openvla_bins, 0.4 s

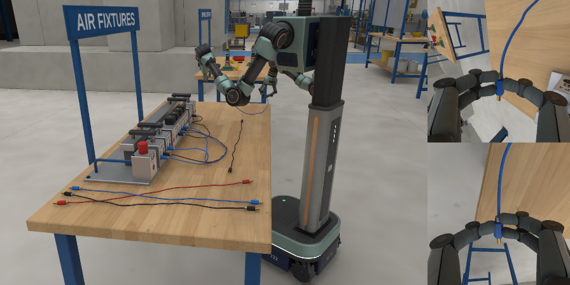R 345 -300 2200, -18 85 50, -97 -6 -25, 5, tips 0 -12 129, 12 8 131, -12 10 131. L -35 -383 1949, 8 37 93, -20 92 -35, 5, tips 0 13 130, 12 -8 131, -12 -10 131. Base. Camera 584, -1 -93 -37

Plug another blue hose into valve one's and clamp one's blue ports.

93 116 140 146 83 109 0 128 128 128 128 128 128 128 128 128 132 174 84 98 142 143 0 128 126 127 128 130 127 128 130 127 128 128 128
